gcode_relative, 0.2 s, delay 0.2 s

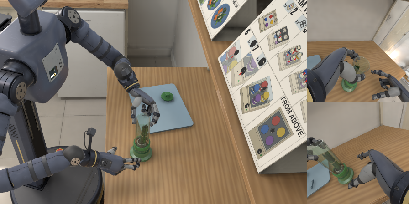R 489 -186 104, 25 78 -58, 95 -30 0, 96, tips 15 -9 124, 23 101 126, 6 102 125, -10 40 66, -22 39 59. L 521 -79 198, 14 -79 -59, -98 -18 1, 52, tips 15 -13 124, 24 -80 125, 7 -80 125, -10 -43 56, -22 -41 51. Base. Camera 730 -928 1175, -14 70 -70, 96 27 7

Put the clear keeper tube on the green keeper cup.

T1 G91 G1 X0.0 Y0.0 Z0.0 A0.0 B0.0 C0.0 S96.0
T2 G91 G1 X0.1 Y-0.2 Z-4.9 A0.0 B0.0 C0.0 S37.8
